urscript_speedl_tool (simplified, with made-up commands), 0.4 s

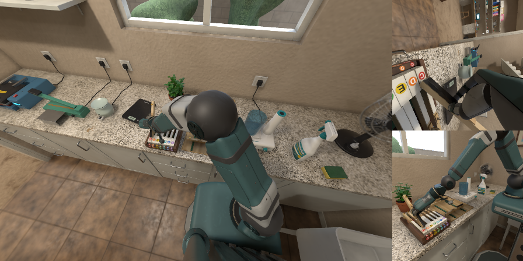R -263 618 462, 1 78 63, -100 -4 7, 0, tips 15 38 124, 16 59 125, 7 45 63. Base. Head 10 56. Camera 757, 0 83 56, 100 0 0

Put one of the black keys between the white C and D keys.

speedl(in_tool([-0.007, -0.005, 0.103, -0.01, -0.13, -0.01]), a=5)
rq_move(255)
set_thumb([0.000, 0.000, 0.000])
set_index([0.000, 0.000, 0.000])
set_middle([0.000, 0.000, 0.000])
set_base([0.000, 0.000, 0.000])
set_head([0.00, 0.00])
